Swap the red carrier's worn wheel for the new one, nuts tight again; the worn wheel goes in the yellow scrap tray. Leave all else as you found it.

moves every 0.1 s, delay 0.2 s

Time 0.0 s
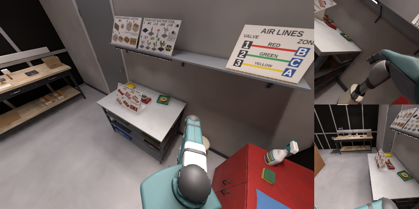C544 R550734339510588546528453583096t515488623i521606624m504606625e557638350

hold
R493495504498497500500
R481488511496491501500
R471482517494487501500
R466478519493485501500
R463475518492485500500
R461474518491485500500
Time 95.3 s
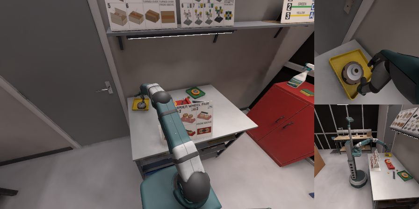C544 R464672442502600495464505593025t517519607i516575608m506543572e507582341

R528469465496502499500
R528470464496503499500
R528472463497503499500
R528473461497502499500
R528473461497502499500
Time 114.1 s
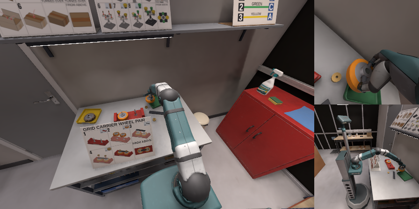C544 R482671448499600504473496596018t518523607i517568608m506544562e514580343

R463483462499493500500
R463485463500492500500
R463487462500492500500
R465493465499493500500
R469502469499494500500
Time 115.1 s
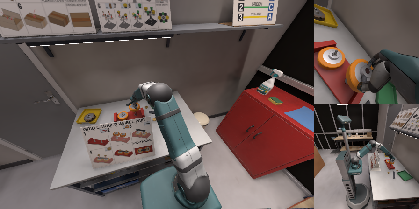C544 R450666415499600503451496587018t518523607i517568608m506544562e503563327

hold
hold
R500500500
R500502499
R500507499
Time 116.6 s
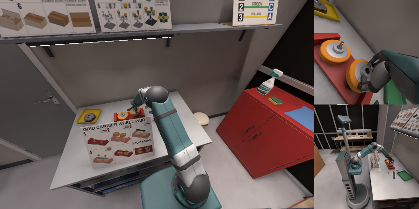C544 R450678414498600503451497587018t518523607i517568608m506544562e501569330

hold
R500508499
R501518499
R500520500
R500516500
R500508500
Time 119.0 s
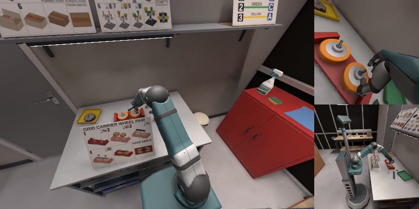C544 R452676415497600503453496588028t516517607i517577608m506542569e502568330

R547514509497516505500
R548518509497516505500
R548519508498516505500
R547519508498516505500
R547518509498516505500
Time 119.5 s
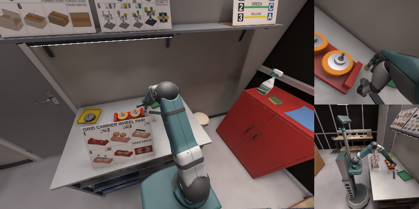C544 R473678418488599500479497598029t516517607i516577608m506543574e511565332

R545518508499515505500
R539515507500513505500
R532511506499510503500
R519506503499506502500
R507502501
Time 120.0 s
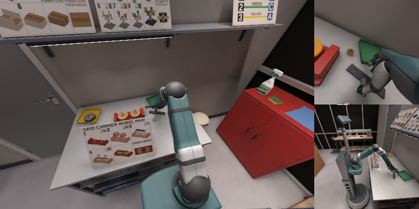C544 R496687423478598502507499600029t516517607i516577608m506543574e520569337

hold
hold
hold
hold
R500513500
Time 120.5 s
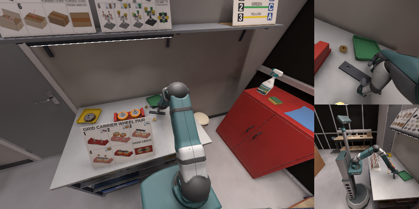C544 R501689423477597503513500599029t516517607i516577608m506543574e522570339

R500526500500501501500
R500528500
R501521500
R501511499
hold
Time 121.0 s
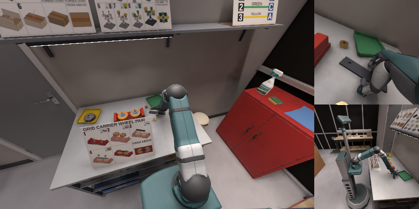C544 R501696423476597503513501599029t516517607i516577608m506543574e522575342

hold
Rt501505500i501495500
hold
Ri501495500
Rt500503500i500495500
Ri500495500
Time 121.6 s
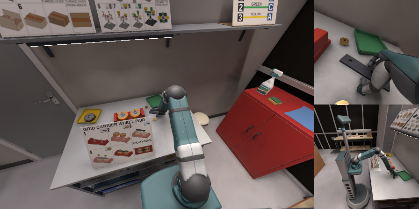C544 R501699424476597503514500599024t517520606i517574607m506543574e522577343

Ri500495500
Rt499499500i500499500
Rt499502500i500498499m500500498
Rt500505499i501495498m500500497
R500502500t500507499i501494498m500500497
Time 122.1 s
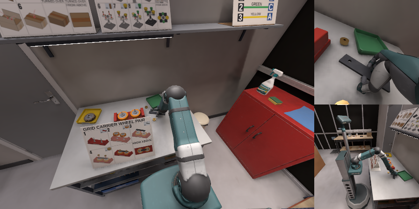C544 R501700424476597503514500599019t517521606i517568607m506543574e522577343

Rt500508499i501492498m500500497
R500498501i501491497m500500497
R500492501t500508498m500500497
R500484501t500506498i501492497m500500497
R500479500t500503498i501495498m500500497
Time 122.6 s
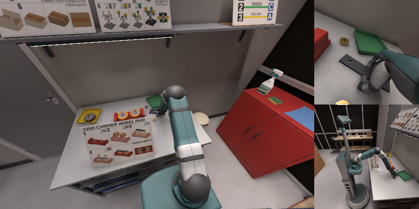C544 R501699423476597503514501599016t517524607i517567608m507544569e522577343

R500486499m500500497
R500495500m500500497
R500499500t499504498i501493497
Ri501492497m500501498
Rt499505498
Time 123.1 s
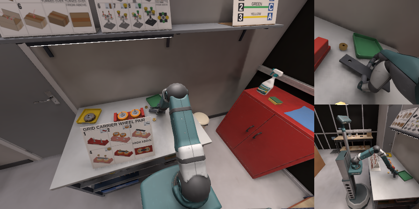C544 R501693423476597503514500599016t518525607i517567608m507544564e522572340

Rt500506497i502491496m500501499
R499492500t500507497i502490496
R497477500
R491465498500498500500
R482460496500496500500
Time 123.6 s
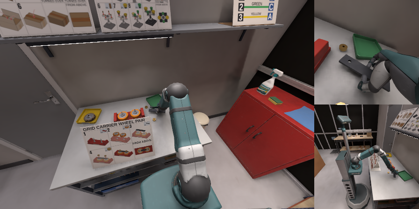C544 R500690423476597503514500599016t517525607i518567608m507545563e522571339

R471463494500494500500
R462470493500493500500
R456479492500492500500
R452486491500491500500
R450491490500491500500
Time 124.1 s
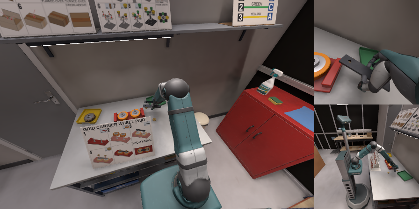C544 R486672421476597501504500600016t517525607i518567608m507545563e519561330

R449493490500491500500
R449493490500491500500
R449493490500492500500
R449495489500492500500
R449497489500492500500
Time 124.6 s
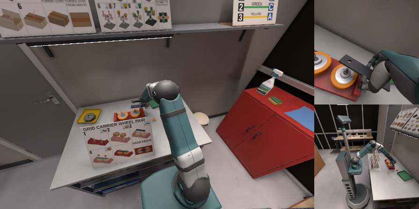C544 R460667415477597497487500599016t517525607i518567608m507545563e509561327

R454503490500493500500
R463511492500494501500
R475517494500496501500
R489518497
R497514499
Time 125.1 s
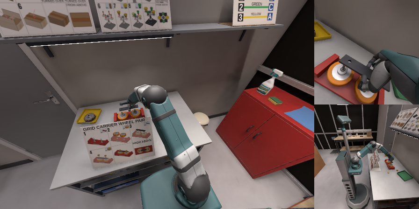C544 R437669411477597494474500597016t517525607i518567608m507545563e499566327

hold
hold
hold
R500500500500500500500
hold
R501502500500501501500
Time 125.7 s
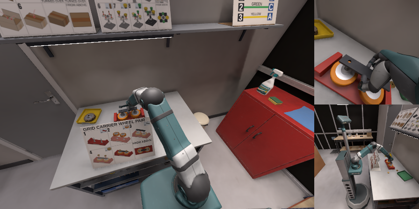C544 R435674410477597494473500596016t517525607i518567608m507545563e496570328

R501503499
R501505499
R500504501
R500503502
R500502501
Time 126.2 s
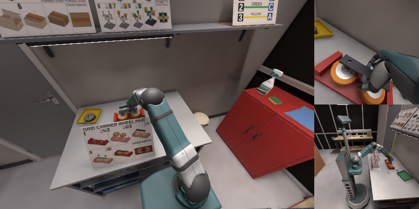C544 R435676410476597494474500597016t517525607i518567608m507545563e496570329

R500502499
R500502498
R501502498
R501501499
R500502500
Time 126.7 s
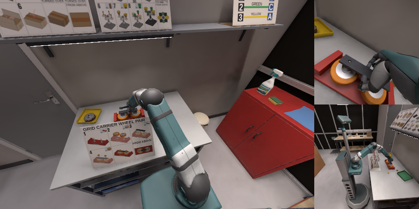C544 R435678410476597494474500597016t517525607i518567608m507545563e496571329

R500502501
hold
hold
hold
R500504500
R500509500
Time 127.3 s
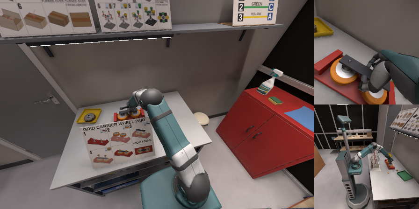C544 R435678410476597494474500597016t517525607i518567608m507545563e496572329

R500511500
R500509500
hold
hold
hold
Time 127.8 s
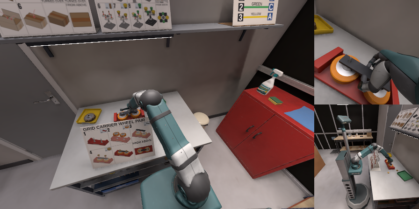C544 R435682410476597494474500597016t517525607i518567608m507545563e495574331

Rt500503499i500495498
R500500500t499500500i500499500
Rt500498500i500502500
Rt499495500i500504500
Ri500504500
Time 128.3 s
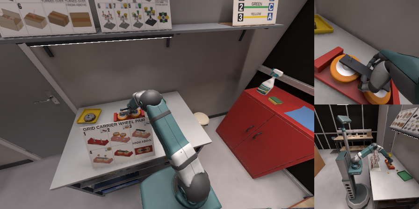C544 R435683410476597494474500597017t517525607i517567608m507545563e495575331

Rt500497500i500503500
Rt500500499i500502500m500499505
Rm500498507
Rt500501500m500498508
Rm500500506
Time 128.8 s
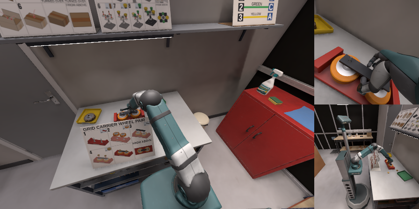C544 R435683410476597494474500597024t517520607i517572608m507544564e495575331

Rm500501504
Rm500501503
hold
R501491500t499496500i499505499
R501474500
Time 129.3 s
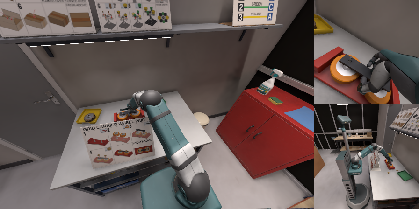C544 R435683410476597494474500597023t517521607i517573608m507544573e495575331

R511467498500500499500
R529473495500500496500
R543486493501499494500
R550499492501499494500
R552507491501499493500
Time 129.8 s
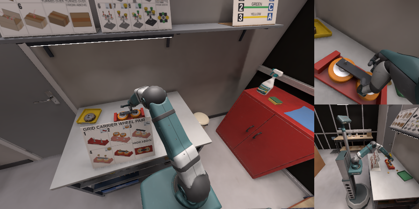C544 R441672409479597494474500597029t516517607i516578607m506544574e500566327

R552510492500499493500
R553511492500499493500
R553512492500500493500
R552514492499500493500
R551517493499500493500
